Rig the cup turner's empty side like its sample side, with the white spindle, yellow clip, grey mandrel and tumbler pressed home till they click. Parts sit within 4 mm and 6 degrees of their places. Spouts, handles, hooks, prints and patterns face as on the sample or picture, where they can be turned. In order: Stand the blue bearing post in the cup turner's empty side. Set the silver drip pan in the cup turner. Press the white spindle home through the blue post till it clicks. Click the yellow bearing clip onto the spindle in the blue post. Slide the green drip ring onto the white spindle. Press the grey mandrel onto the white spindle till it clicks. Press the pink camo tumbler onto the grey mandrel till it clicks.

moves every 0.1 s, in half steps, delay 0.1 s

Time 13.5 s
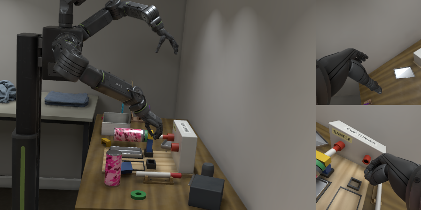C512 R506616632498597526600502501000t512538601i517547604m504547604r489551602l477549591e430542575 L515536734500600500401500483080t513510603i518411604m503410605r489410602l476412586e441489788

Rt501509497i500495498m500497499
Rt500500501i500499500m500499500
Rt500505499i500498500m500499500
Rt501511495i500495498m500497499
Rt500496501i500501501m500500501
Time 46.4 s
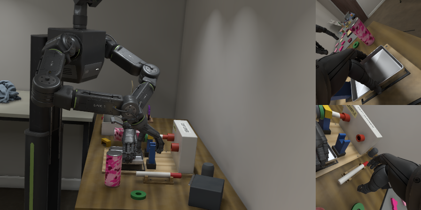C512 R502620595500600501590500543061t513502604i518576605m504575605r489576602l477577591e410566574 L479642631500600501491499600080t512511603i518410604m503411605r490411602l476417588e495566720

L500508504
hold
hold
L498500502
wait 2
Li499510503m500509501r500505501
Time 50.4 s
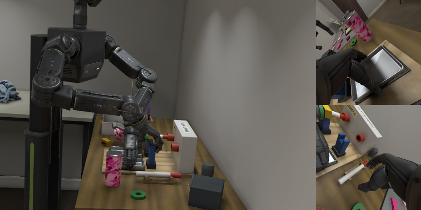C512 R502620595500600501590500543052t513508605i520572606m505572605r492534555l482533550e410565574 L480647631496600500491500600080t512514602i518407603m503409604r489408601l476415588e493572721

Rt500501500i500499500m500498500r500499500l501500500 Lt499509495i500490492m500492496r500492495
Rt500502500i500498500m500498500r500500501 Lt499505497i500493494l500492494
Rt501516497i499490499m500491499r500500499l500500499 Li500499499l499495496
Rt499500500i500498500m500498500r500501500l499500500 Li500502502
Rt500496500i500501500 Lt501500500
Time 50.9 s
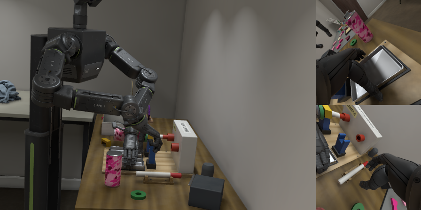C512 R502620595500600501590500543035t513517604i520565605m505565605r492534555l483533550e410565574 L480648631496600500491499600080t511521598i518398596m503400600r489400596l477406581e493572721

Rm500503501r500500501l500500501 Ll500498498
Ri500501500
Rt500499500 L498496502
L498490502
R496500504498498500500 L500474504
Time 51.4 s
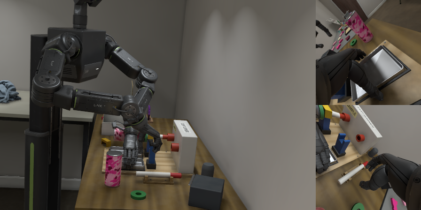C512 R502620595500600501590500543039t513514604i520565605m505565605r492534556l482533550e410565574 L480647631496600500491499600080t512521598i518401598m503400600r489400596l477405581e493572721

R493502507496496500500 L500456504
R489504511492490501500 L503434508
R485508517486482501500 L507416515
R482510522480474502500 L514402529e539438533
R480512526476468502500 L522398546e542428547
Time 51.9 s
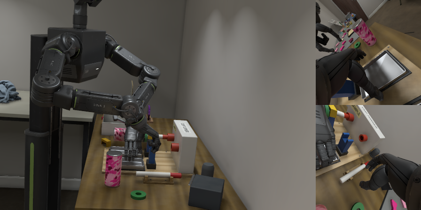C512 R501621596499600496588502548039t513513604i520565605m505565605r492534556l482533550e409565574 L481637632497600500491500600080t512521598i518401598m503400600r489400596l477405580e496567724

R480512524474464502500 L529398560
R482512524476462502500 L532402570
R482512522476462502500 L534408578
R483514519478462502500 L537414585
R483514519478462502500 L539418589
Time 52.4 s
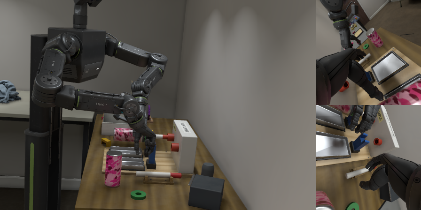C512 R497624601502598478572514568039t513513604i520565605m505565605r492534556l482533550e410566574 L487615644497600500491500600080t512521598i518401598m503400600r489400596l477405580e505552738

R485514519478462502500 L540424593e506434598
R485514519478460504500 L540428597e498434598
R487516517480460504500e516508505 L538432599
R487518515480460504500 L538434601
R489518515480460504500 L538434603
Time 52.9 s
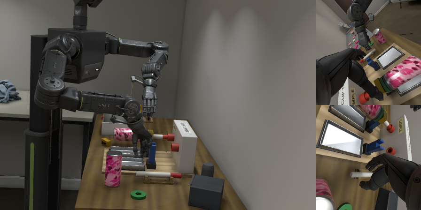C512 R494628604509593464548528583039t513513604i520565605m505565605r492534556l482533550e413568575 L496598665497600500491500600080t512521598i518401598m503400600r489400596l477404580e506537761

R491522515482460503500 L537438605
R493522513482460503500 L537438605
R495524510484460503500 L535438606
R495526508484458505500 L535438606
R496528506486460505500 L532440600
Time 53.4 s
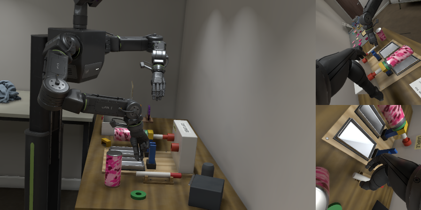C512 R493633606520587455520541589039t513513604i520565605m505565605r492534556l482533550e416569576 L504584688497600500491500600080t512521598i518401598m503400600r489400596l477404580e497530784

R498528502486462505500 L527446590
R500524498490470503500 L522456570
R502518496492478503500 L514470547
R502510496496488502500 L508484525
R500506498498494500500
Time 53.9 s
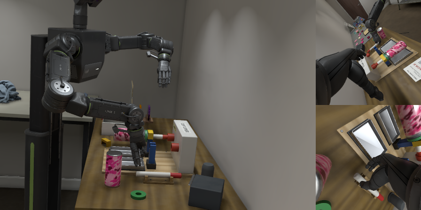C512 R493638606529584454495549587039t513513604i520565605m505565605r492534556l482533550e419571578 L510573706497600500491500600080t512521598i518401598m503400600r489400596l477404580e486529799

hold
L498498502
hold
hold
R500502498t500504500i500495500m500495500
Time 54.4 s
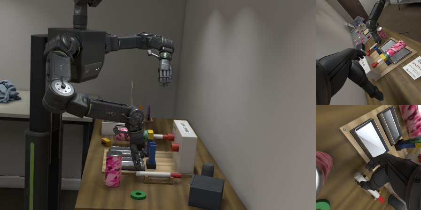C512 R494639606530584454492550586039t513513604i520565605m505565605r492534556l482533550e419571578 L511572707497600500491499600080t512521598i518401598m503400600r489400596l477404580e485529799

R504508494t500511499m500494499r500500499l500500499
R507518489t500501500i500499500m500498500r499500500l501500500
R509524485t500506499i500496499m500496499
R509526485t500498500i500499500m500500501
R507524485
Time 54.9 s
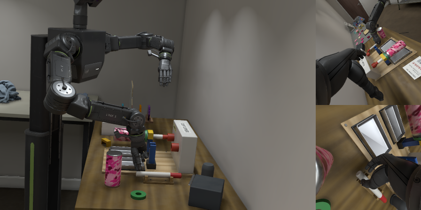C512 R495643604530584454492550586027t513520604i520560605m505559605r491534556l482533550e420572579 L511572707497600501491499600080t512521598i518401598m503400600r489400596l477404580e485529799

R505518490t500497501r501500500
R502512494t500499501m500501500
R500506498
hold
hold
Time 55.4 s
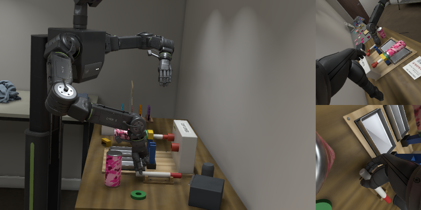C512 R496646602530584454492550586030t513518605i520560605m505561606r492534556l483533550e421574580 L511572707497600501491499600080t512521598i518401598m503400600r489400596l477404580e485529799

hold
Rt500506500i500495500m500494500
hold
Rt500506500i500495500m500494500
Rt500505500i500495500m500494500
Rt500499500i500495500m500496500
Rt500508498i500496499m500495498
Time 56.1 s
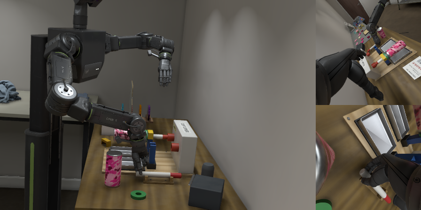C512 R496646602530584454492550586019t513524605i520555605m506555606r492534556l483533550e421574580 L511572707497600501491499600080t512521598i518401598m503400600r489400596l477404580e485529799

Rt503526490i498489496m499488494r500500498l500500498
Rt505540478i497482492m498481489
Rt506542474i497480491m498479488r500500497l500500498
Rt506542474i497478490m496478488l501500498
Rr500500498
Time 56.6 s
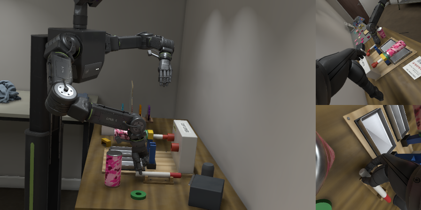C512 R497646602530584454492550586014t513526604i520553605m509553605r492534553l482533548e421574580 L511572707497600501491499600080t512521598i518401598m503400600r489400596l477404580e485529799

Rr499500498l501500498
Rr499500498l500500498
hold
R500494500i496479490r500500498l500500498
R498486500
R498470500
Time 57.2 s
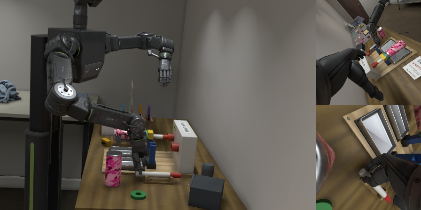C512 R496646602530584454492550586014t513526604i519553605m507553605r491534550l482533545e421574580 L511572707497600501491499600080t512521598i518401598m503400600r489400596l477404580e485529799

R498448500t508541474i500478490r500501498l500501499
R494424506504500500500
R487404513514500501500
R476392528526500500500
R467388543536500499500
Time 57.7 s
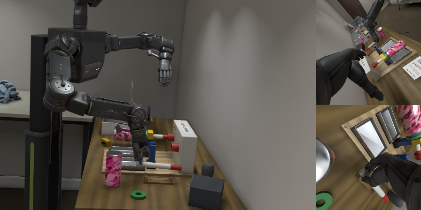C512 R496634603530585457492547588014t513526604i521552605m507553605r492534548l482534543e419569577 L511572707497600501491499600080t512521598i518401598m503400600r489400596l477404580e485529799

R463396561542502501500i495480491r500501499l500501500
R460408579546502500500
R463438593546500502500
R468476603542500501500
R475510590534500501500i497478490r500501500
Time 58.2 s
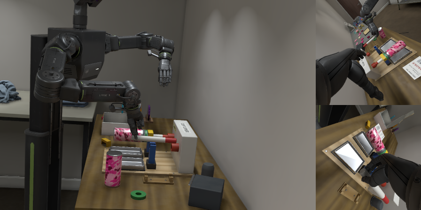C512 R488613618530594484493519598014t514526604i519553605m507553605r492535547l482535543e412561572 L511572707497600501491499600080t512521598i518401598m503400600r489400596l477404580e485529799

R483532566526500502500
R489536537516500501500
R493528519510500501500
R496514506t506541475i494480491
hold
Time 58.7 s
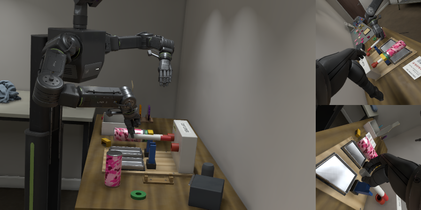C512 R485618631529596501493501600014t514526604i522552605m507553605r492536547l482535543e411566574 L511572707497600501491499600080t512521598i518401598m503400600r489400596l477404580e485529799

Rt506540476i493482492m497479488
R498500502t507539477i491484493
Rt508538479i493484493m497480489
Rt507538478i497481492
Rt505541475i499478490m499481490
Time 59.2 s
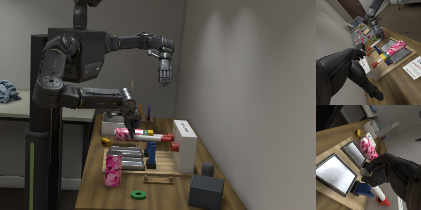C512 R485618632529596502493500600014t515526604i518553605m505552605r492536547l482535543e411567575 L511572707497600501491499600080t512521598i518401598m503400600r489400596l477404580e485529799

Rt502542473i500477489
R498500500500498498500
R496502500500496496500t499542473
R496508500499490492500t499541474
R494514500501484488500
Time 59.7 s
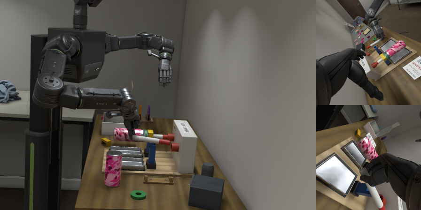C512 R485619632530596502492500600013t519526604i519554605m505550605r492536547l482535543e411567575 L511572707497600501491499600080t512521598i518401598m503400600r489400596l477404580e485529799

R496518498501484488500
R496522500
R498522500t499541475i497477490
R498522502
R498522500
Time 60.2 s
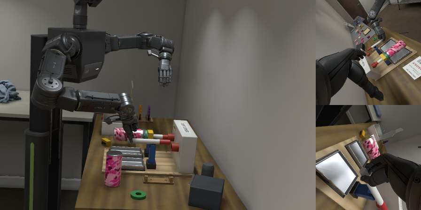C512 R484623632535593506483500599014t516526604i520553605m505551605r492536547l482535543e410568575 L511572707497600501491499600080t512521598i518401598m503400600r489400596l477404580e485529799

R498520500t503540476i495480491m498479489
R498516500t504539477
R498512502
R500506502t505540476i501477489m498479488
hold
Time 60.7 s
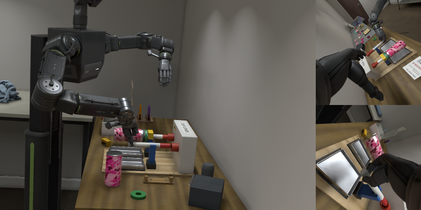C512 R484627632535593506483500599014t512527604i514553605m506553606r492536547l482535543e410570576 L511572707497600501491499600080t512521598i518401598m503400600r489400596l477404580e485529799

hold
Rt503541475i495480491
R496498502500498500500t502540476i494481492
Ri496480491m498480489
Rt504540476i498478490
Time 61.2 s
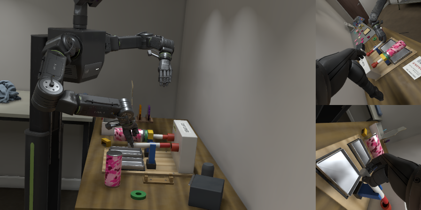C512 R485628632535593506483500599014t513526604i518553605m506553605r492536547l482535543e410570576 L511572707497600501491499600080t512521598i518401598m503400600r489400596l477404580e485529799

hold
R500498502500500502500i494481492
R500498502498504506500
R504498502498504506500t503539477m500481490
R506498502
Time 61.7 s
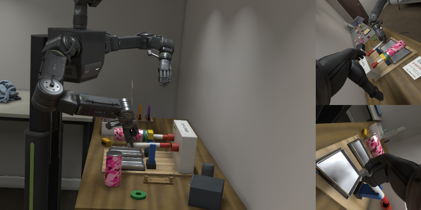C512 R485627632534594505484500599014t513526604i524552605m504552605r492536547l482535543e411570576 L511572707497600501491499600080t512521598i518401598m503400600r489400596l477404580e485529799

R508500501500500502500
R510500503t502538479i493482492m496482491
R510500503t501537480i493483493m495483492
R510498503
R498498500t503538478i494481491m500481490
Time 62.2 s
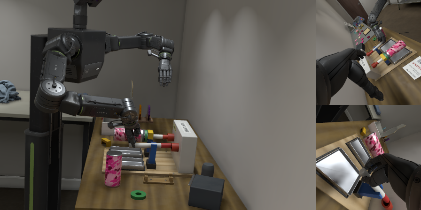C512 R486628632532595505485500599014t514526604i522552605m504552605r492536547l482535543e413571577 L511572707497600501491499600080t512521598i518401598m503400600r489400596l477404580e485529799

Rt504539477i495480491
hold
R502500502i500479490
hold
hold
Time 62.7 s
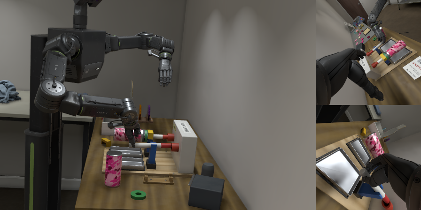C512 R486628632532595505485500599014t513526604i519553605m507553605r492536547l482535543e413571577 L511572707497600501491499600080t512521598i518401598m503400600r489400596l477404580e485529799

R498498502500502500500t504540476i498479490m497480490
R496498500500504502500t504541475i498478490
R494498500498508504500m497480489
R494498500498508506500t504541474
R494498502m497479489
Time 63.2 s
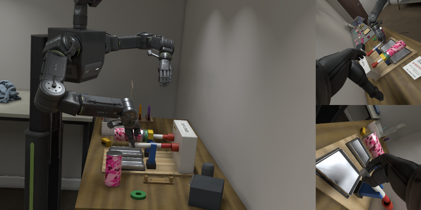C512 R486628632531595504487500599014t513526604i519553605m507553605r492536547l482535543e412571577 L511572707497600501491499600080t512521598i518401598m503400600r489400596l477404580e485529799

R496498502500504502500
hold
R498498500
hold
hold
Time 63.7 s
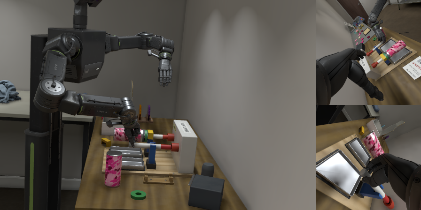C512 R485627632529596503491500600014t512526604i519553605m504553605r492536547l482535543e412571577 L511572707497600501491499600080t512521598i518401598m503400600r489400596l477404580e485529799

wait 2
R496500500
R498500498500498498500
R502500500
R506500502
R508500501
R510500501
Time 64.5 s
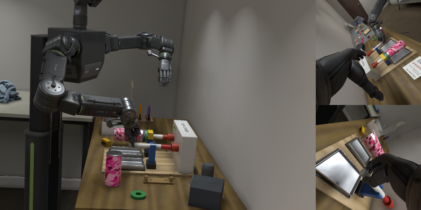C512 R486627632530595503490500599014t512526604i519553605m504553605r492536547l482535543e412571577 L511572707497600501491499600080t512521598i518401598m503400600r489400596l477404580e485529799

R510498501
hold
R502498502
hold
hold
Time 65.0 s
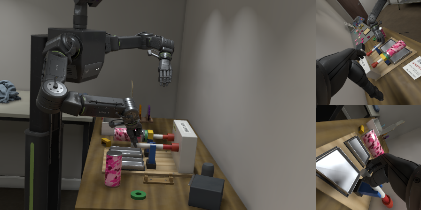C512 R488627632530595503490500599014t512526604i519553605m504553605r492536547l482535543e414572578 L511572707497600501491499600080t512521598i518401598m503400600r489400596l477404580e485529799

hold
R502500502
R506500502
R512498501
R518498503
R520498502
R522498502
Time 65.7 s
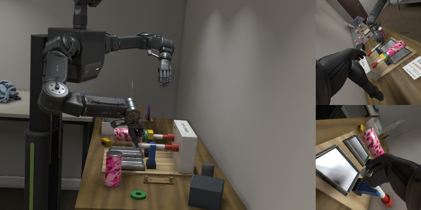C512 R490627632530595503490500599014t511526604i519553605m504553605r492536547l482535543e416573578 L511572707497600501491499600080t512521598i518401598m503400600r489400596l477404580e485529799

R522498502
R526498504
R530500504500502498500
R534500501t505541474m499478488
R534500501
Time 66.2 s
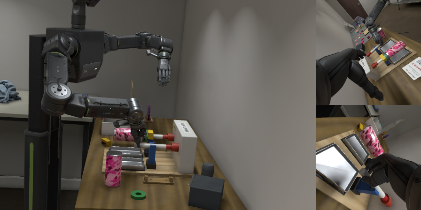C512 R492627632529596503489500599014t514527604i519553605m505553605r492536547l482535543e419574580 L509572707497600501491499600080t512521598i518401598m503400600r489400596l477404580e485529799

R534500501
hold
R530500502
R518500501
R506500500
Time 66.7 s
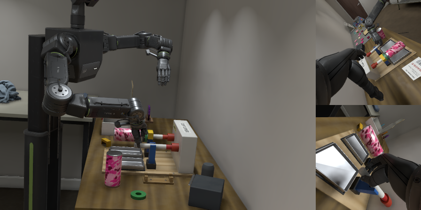C512 R493627633529596503489500599014t517527604i520553605m506553605r492536547l482535543e420575581 L509572707497600501491499600080t512521598i518401598m503400600r489400596l477404580e485529799

R506502500
R508500501
R510500501
hold
hold
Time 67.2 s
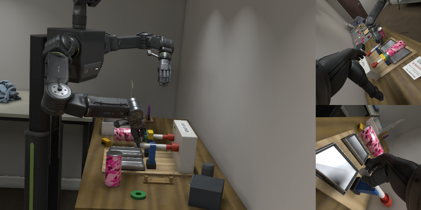C512 R492627632530595503489500599014t515527604i520553605m506553605r492536547l482535543e418574580 L510572707497600501491499600080t512521598i518401598m503400600r489400596l477404580e486529799

R506500502500502500500t503533483i498483493m498483491
R502500502500500500500t501512496i499494498m499494498
Rt500499500i500501500m501500500
R502498500t501499500m502501500
R500492500t500499500i500502500m501502500
